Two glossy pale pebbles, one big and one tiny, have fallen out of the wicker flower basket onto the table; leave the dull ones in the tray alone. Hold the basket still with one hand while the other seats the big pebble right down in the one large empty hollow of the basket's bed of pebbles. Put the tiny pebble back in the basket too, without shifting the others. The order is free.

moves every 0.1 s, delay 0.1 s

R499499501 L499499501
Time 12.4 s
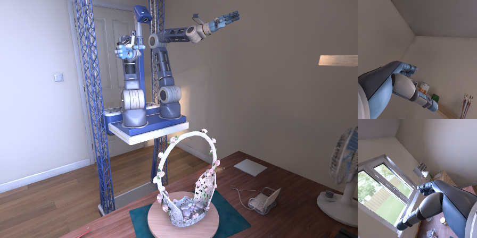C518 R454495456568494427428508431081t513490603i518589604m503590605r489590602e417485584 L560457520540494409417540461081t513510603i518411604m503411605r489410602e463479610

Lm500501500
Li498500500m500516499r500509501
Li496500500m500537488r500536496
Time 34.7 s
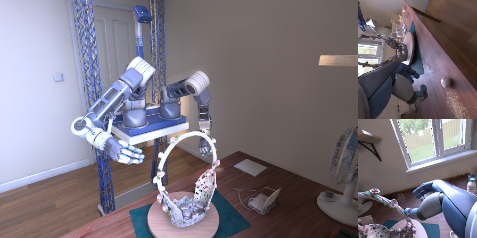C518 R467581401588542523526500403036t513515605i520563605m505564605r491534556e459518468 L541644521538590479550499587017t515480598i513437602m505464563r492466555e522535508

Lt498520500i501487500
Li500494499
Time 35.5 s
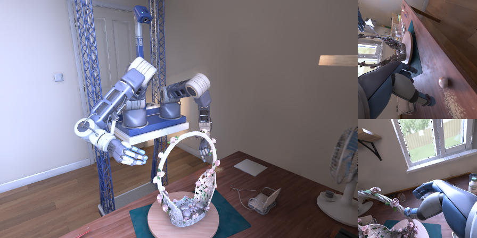C518 R471583402588542523526500403036t513515605i520563605m505564605r491534556e461518468 L542648520538590479550499587044t513499605i513421605m505464563r492466555e524539507

R523512508 L505527498t500496500i500507500m500500498r500500499e505529496
R523511508499501500500t500505500i500495500m500495500 L504525498i500504500m500499500r500500501
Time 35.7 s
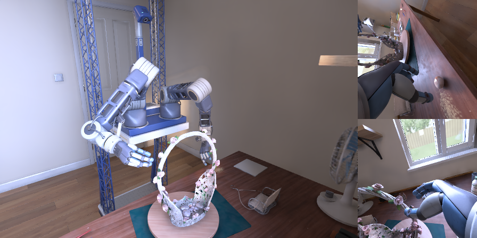C518 R475585404588542523525500403036t513515605i520563605m505564605r491534556e463518469 L543654519538590479550499587038t513495605i513425605m505464563r492466555e526545506

R520510507 L502521499t500497500i500505500r500500501
R515507505t500505500i500495500m500495500 L502517500t500501500i500501500m500500501
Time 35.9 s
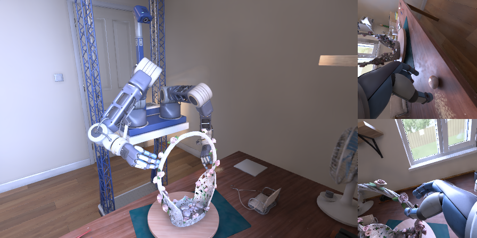C518 R480588405588542523525500403034t513516605i520562605m505563605r491534556e466519470 L544660519538590479550499587035t513493605i513428605m505464562r492466555e526551505

R508504503t500499500i500495500m500495500e508504501 L502514500t500498500i500505500m500500499r500500499
Ri500495500m500495500 L501512500t500498500i500501500m500501500
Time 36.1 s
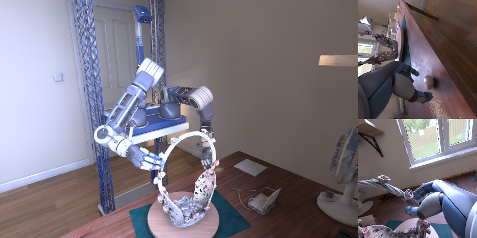C518 R484590406588542522525500403027t513519605i520558605m505559605r491534556e468519471 L545664519538590479550499587034t513493605i513430605m505463562r492466556e527554506

Ri500494500m500499500 L500507501i500504500m500500499
Ri500494500m500501500 L500503501i500498500m500500501
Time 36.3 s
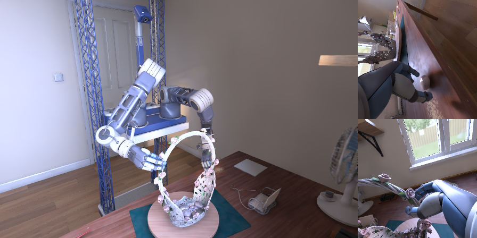C518 R484590406588542522525500403025t513518605i520555606m505557606r491534556e469520471 L545667518538590479550499587031t513492605i513432605m505463562r492466555e528557506

Ri500494500 Lr500500501
Ri500494500 Li500498500
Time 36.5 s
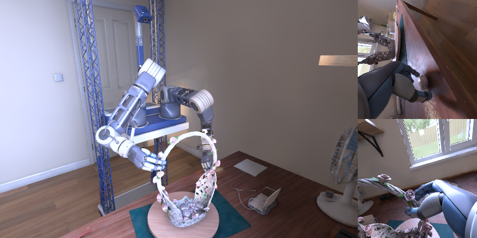C518 R484590406588542522525500403025t512517605i520552606m505557606r491534556e469520471 L545667519538590479550499587030t513491605i513433605m505464562r492466555e528558506

Ri500494500
Rt500503499i500498499m500498499
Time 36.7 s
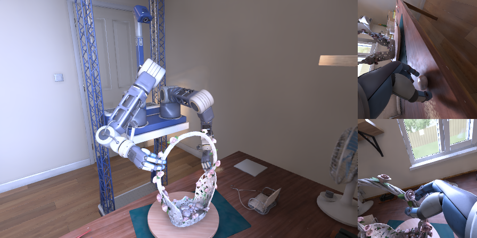C518 R484590406588542522525500403024t512517605i520549606m505558606r491534556e469520471 L545668519538590479550499587031t513491605i513431605m505464563r492466556e528558506

Rt501507499i499498499m500497499r500500499
Rr500500498 Lt500496500i500505500
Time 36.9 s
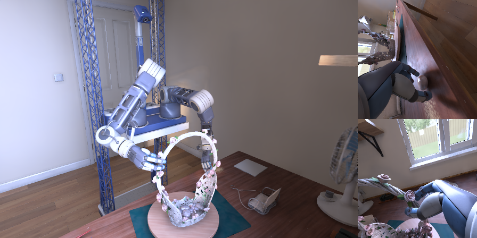C518 R484590406588542522525500403023t512516605i520547606m505557605r491534556e469520471 L545668519538590479550499587031t513491605i513431605m505463563r492466556e528558506

Rr500500497
Ri499496499m500499500 Lt500495500i500505500
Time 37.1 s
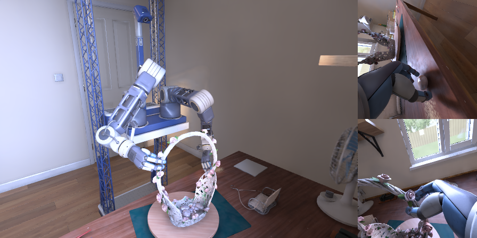C518 R485590406588542522525500403020t512519604i520548606m505555605r491534555e469520471 L545668519538590479550499587030t513490605i513432605m505463563r492466556e528558506

Rt501503500r500500498 Lt500496500i500505500
Rr500501498 Lt500496500i500505500
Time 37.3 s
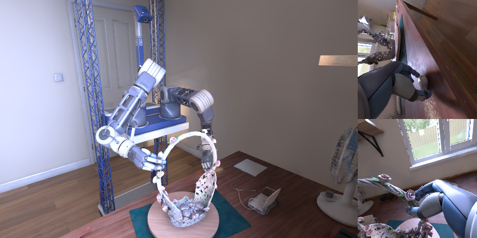C518 R485590406588542522525500403019t512520604i520548606m505555605r492534553e469520471 L545667519538590479550499587025t513487605i513435605m505463563r492466556e528558506

Lt500495500i500505500
Lt499495500i500505500
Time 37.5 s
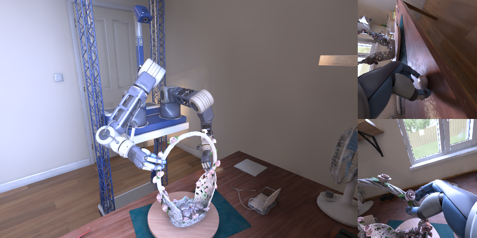C518 R485590406588542522525500403019t512520604i520548606m505554605r491534552e469520471 L545667519538590479550499587021t513485605i513438605m505463563r492466556e528558506

Lt499495500i500506500
Lt500498499i500502499
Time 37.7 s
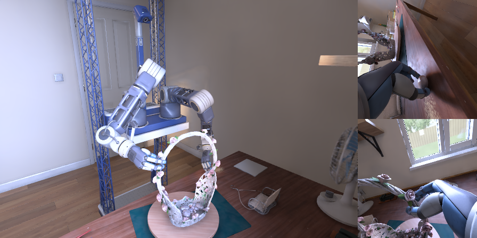C518 R485590406588542522525500403019t512520604i520548606m505554605r491535551e469520471 L545667519538590479550499587018t513482605i513441606m505463563r492466556e528558506

Lt501494498i501506498m500500498r500500499
Lt501492498i501507498m500500497r500500497
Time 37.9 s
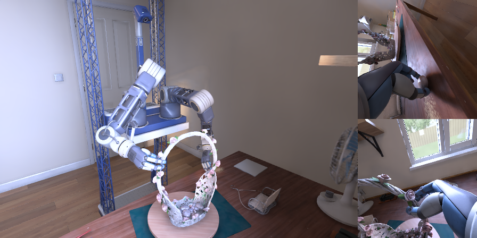C518 R484590406588542522525500403019t511520604i520548606m505554605r491535551e469520471 L545667519538590479550499587017t512482605i513441606m505463563r492466556e528558506

hold
L499498500m500500497
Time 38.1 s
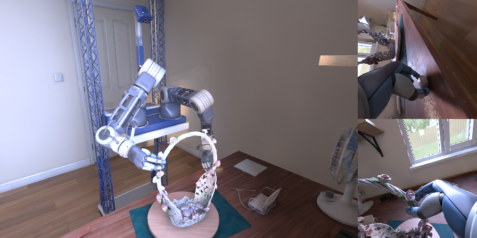C518 R485590406588542522525500403019t511520604i520548606m505554605r491535551e469520471 L545668519538590479550499587016t513481604i513442605m505463561r492466555e528558506

L499494500m500500497r500500498
L499490498r500500498
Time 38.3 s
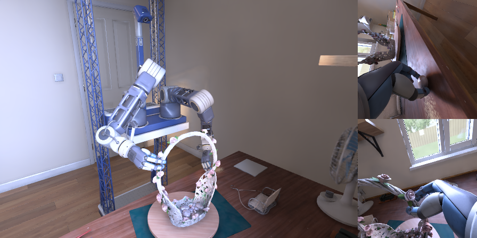C518 R484590406588542522525500403019t511520604i520548606m505554605r491535551e469520471 L545667518538590479550499587016t513481604i513442605m505463560r492466553e528558506

L498490490501501499500m500500497r500500498
L497493479
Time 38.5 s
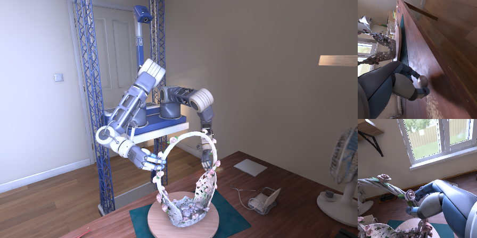C518 R484590406588542522525499403019t511520604i520548606m505554605r491535551e469520471 L545666518539590479550499587016t513481604i513442605m505463558r492466552e528556506

L495495467501502499500m500500498r500500498
L494496459502502499500e473484491
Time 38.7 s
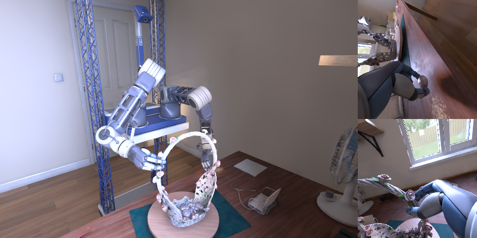C518 R484590406588542522525499403019t511520604i520547606m505554605r491535551e469520471 L545664514539590480551497586016t513481604i513442605m505463556r492466551e525552504

L493496456502502498500e469485490
L493496455502503498500m500499499r500499499
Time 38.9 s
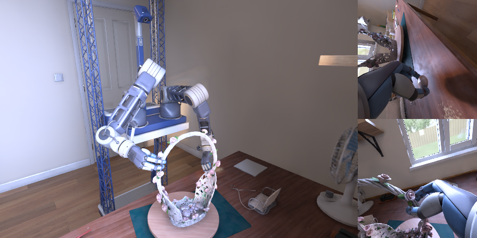C518 R484590406588542522525499403018t511520604i520547606m505554605r491535551e469520471 L543664505539590480552496585016t513481604i513442605m505463555r492466550e519549502

L493497455502503498500
L492496455502503498500
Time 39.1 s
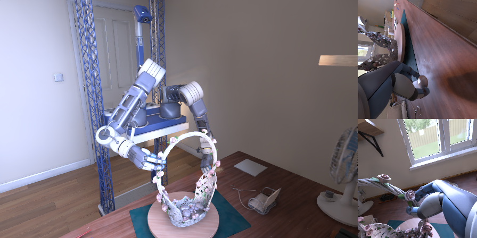C518 R484590406588542522525500403018t511520604i520547606m505554605r491535551e469520471 L542663496540590481554494584016t513481604i513442605m505463555r492466549e513546501

L489493457
L485489458501502499500
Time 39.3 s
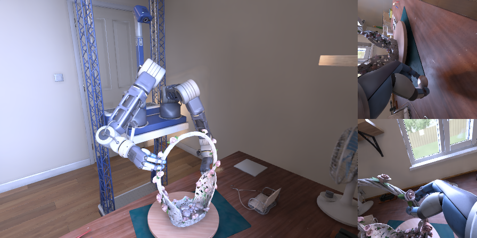C518 R484590406588542522525499403018t511520604i520547606m505554605r491535551e469520471 L541662486541589482555492583017t513481604i513442605m505462554r492465549e509543500

L477485462502503498500e471485498
L470480466502503498500
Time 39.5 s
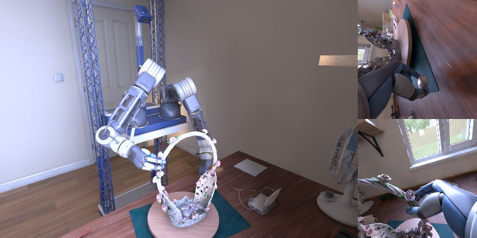C518 R484590406588542522525500403018t511520604i520547606m505554605r491535551e469520471 L538661477541589482556491582017t513481604i513442605m505462554r492465549e505540499

Rt503503500i500496498 L465477472502502499500
L464475476501502499500
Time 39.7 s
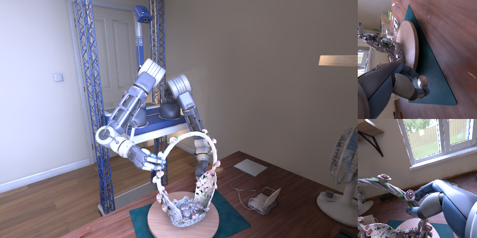C518 R484590406588542522525500403018t511520604i520547606m505554605r491535551e469520471 L532657469542589482558488581017t513481604i513442605m505462554r492465549e497536499

L462474478501502499500
L462474478501502499500e479475510
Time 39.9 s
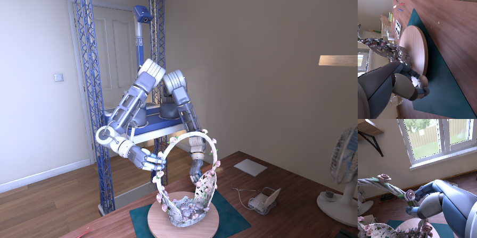C518 R484591406588542522525500403018t512520605i520547605m505554605r491535551e469520471 L524652463543589483559487580017t513481604i513442605m505462554r492465549e491531500

L465475474501501499500e487477510
L470477470501501499500e493483508
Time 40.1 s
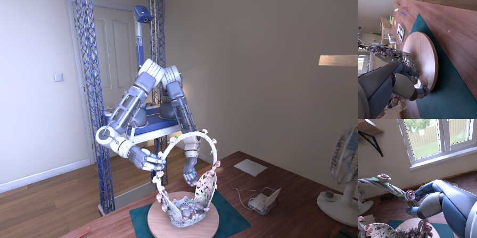C518 R484591406588542522525500403018t512520605i520547605m505554605r491535551e469520471 L516646458543589483560486579017t513481604i513442605m505462554r492465549e486525503

L481483464501501499500
L493490459
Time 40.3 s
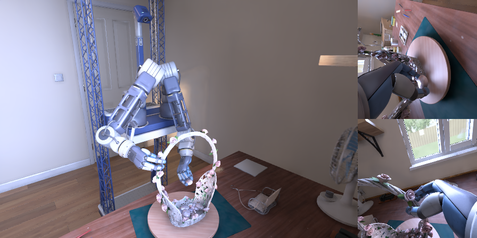C518 R484590406588542522525500403018t512520605i520547605m505554605r491535551e469520471 L510641452544589484561485578017t513481604i513442605m505462554r492465549e485521504

L505497458500501500500
L511501460
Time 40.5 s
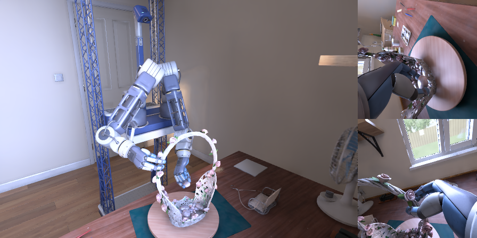C518 R484591406588542522525500403018t512520605i520547605m505554605r491535551e469520471 L508639443544588484561484578017t513481604i513442605m505462554r492465549e487522504

L514505468
L515508476
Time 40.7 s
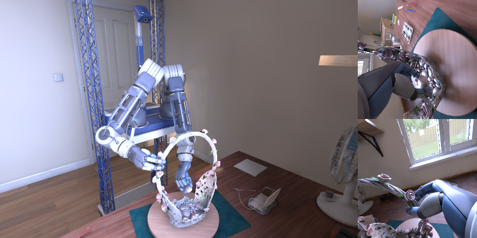C518 R484591406588542522525500403018t512520605i520547605m505554605r491535551e469520471 L510640434544588484561484577017t513481604i513442605m505462554r492465549e494525503

L516511482
L517512485
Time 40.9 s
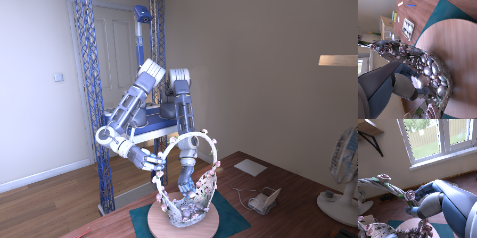C518 R484591406588542522525500403018t512520605i520547605m505554605r491535551e469520471 L513642429544588484561484577017t513481604i513442605m505462554r492465549e501530502

L515511488
L513508491
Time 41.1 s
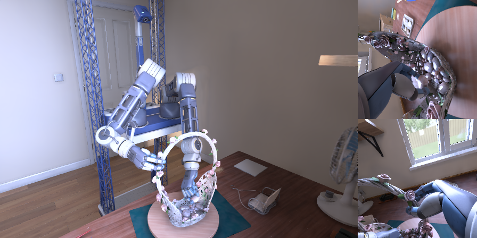C518 R484591406588542522525499403018t512520605i520547605m505554605r491535551e469520471 L517644425544588484561484577017t513481604i513442605m505462554r492465549e507534502

L507504495
L503501498
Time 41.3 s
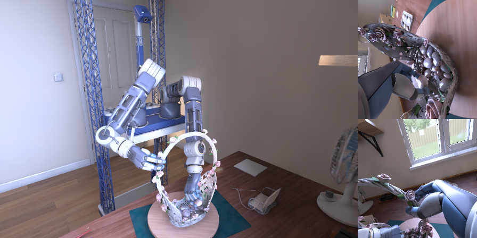C518 R484590406588542522525500403018t512520605i520547605m505554605r491535551e469520471 L520647423544588484561484577017t513481604i513442605m505462554r492465549e514539503

hold
hold
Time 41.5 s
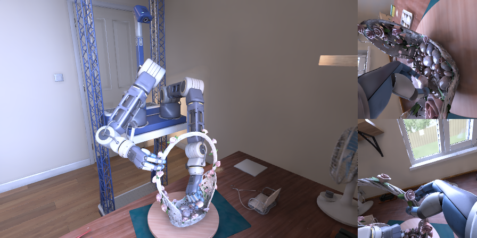C518 R484590406588542522525500403018t512520605i520547605m505554605r491535551e469520471 L521647422544588484561484577017t513481604i513442605m505462554r492465549e516540503

L499499502
hold
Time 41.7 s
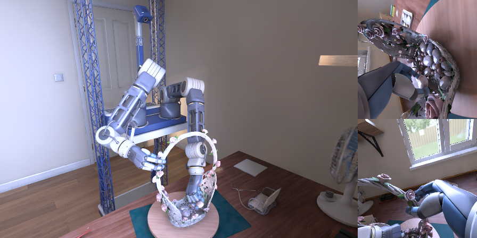C518 R484590406588542522525499403018t512520605i520547605m505554605r491535551e469520471 L521647422544588483562484577017t513481604i513442605m505462554r492465549e516540503

hold
hold
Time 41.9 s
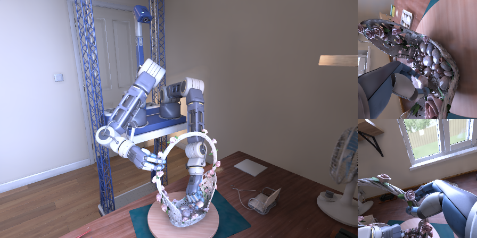C518 R484590406588542522525500403018t512520605i520547605m505554605r491535551e469520471 L521647422544588483561484577017t513481604i513442605m505462554r492465549e516540503

hold
hold
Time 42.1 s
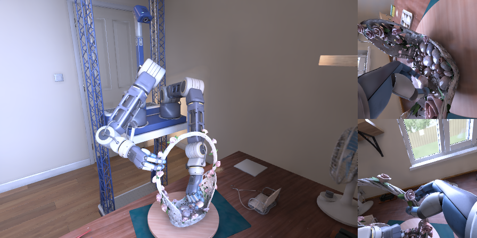C518 R484590406588542522525500403018t512520605i520547605m505554605r491535551e469520471 L521647422544588483561484577017t513481604i513442605m505462554r492465549e516540503

hold
L499499502
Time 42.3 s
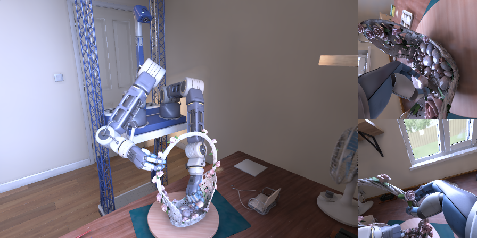C518 R484590406588542522525500403018t512520605i520547605m505554605r491535551e469520471 L521647422544588483562484577017t513481604i513442605m505462554r492465549e516540503

hold
hold
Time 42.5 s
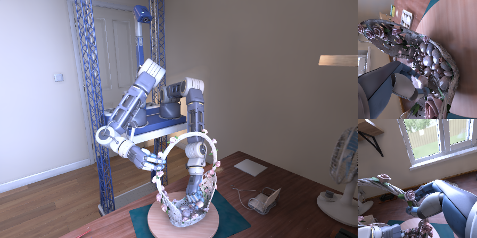C518 R484590406588542522525500403018t512520605i520547605m505554605r491535551e469520471 L521647422544588483562484577017t513481604i513442605m505462554r492465549e515540503

Lt502493499r500499499
L500502501
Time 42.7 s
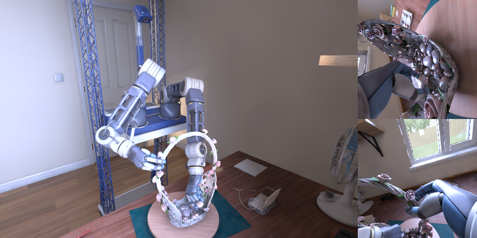C518 R484591406588542522525500403018t512520605i520547605m505554605r491535551e469520471 L520647422544588483562484577017t513481604i513442605m505462554r492465549e515540503

L502509499
L502513499
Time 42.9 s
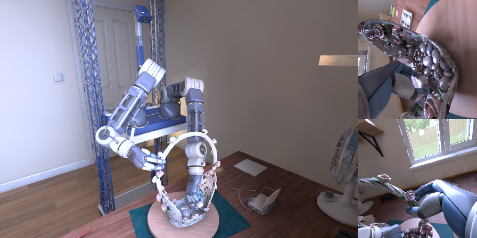C518 R484590406588542522525500403018t512520605i520547605m505554605r491535551e469520471 L521648422544588483562484577017t514481604i513442605m505462554r492464548e515540503

L502511499
L500508500
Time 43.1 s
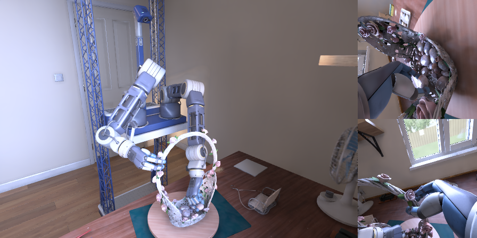C518 R484591406588542522525500403018t512520605i520547605m505554605r491535551e469520471 L521651422544588484562484577017t514481604i513442605m505462554r492464548e516543502

L501506500
L500505501t500496499i500503499
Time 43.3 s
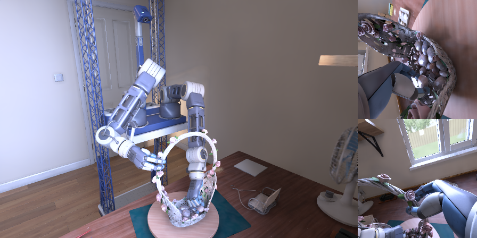C518 R484591406588542522525500403018t512520605i520547605m505554605r491535551e469520471 L521653421544588483562484577017t514481604i513442605m505462554r492464548e516545502

Lt499500500i500501500
L499499501t500502500i500498500
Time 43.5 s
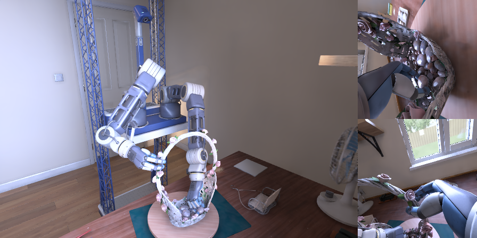C518 R484591406588542522525500403018t512520605i520547605m505554605r491535551e469520471 L522654421544588484562484577017t514481604i513442605m505462554r492464548e516547502

Lt500502500
hold
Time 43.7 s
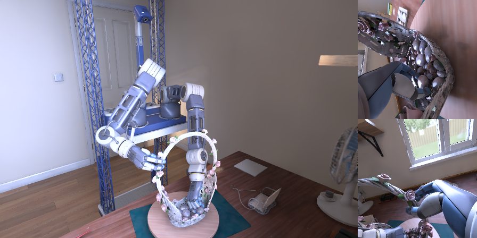C518 R484590406588542522525500403018t512520605i520547605m505554605r491535551e469520471 L522654421544588483562484577018t514483605i513441605m505462554r492464548e516547501

Li500498500m500501503r500501503
Lt499500500m500501504r500501504
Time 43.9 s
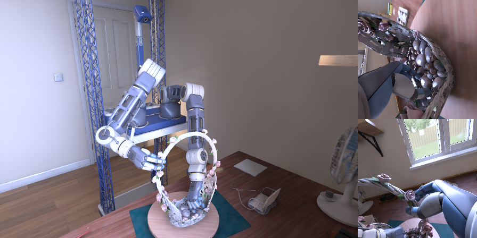C518 R484590406588542522525499403018t512520605i520547605m505554605r491535551e469520471 L522654421544588483562484577020t514483604i513440605m505462554r492464548e516547501

Lm500501504r500501504
Lm500500503
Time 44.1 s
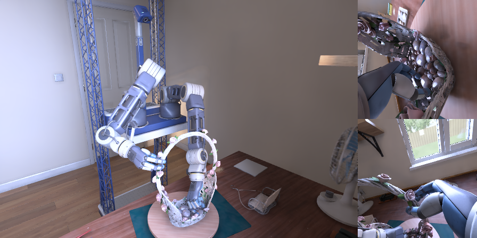C518 R484590406588542522525499403018t512520605i520547605m505554605r491535551e469520471 L522654421544588483562484577020t514483604i513439605m505463557r492465550e516547501

hold
hold
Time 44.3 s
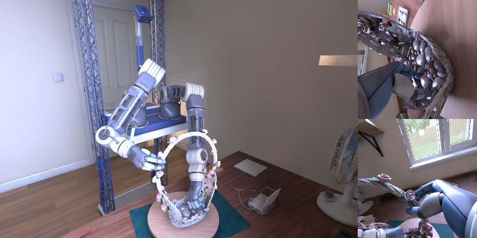C518 R484590406588542522525500403018t512520605i520547605m505554605r491535551e469520471 L522654421544588483562484577020t513484604i513439605m505464559r492466552e516547501

L499496500
L498493499t499495500i500505500m500500503r500501503
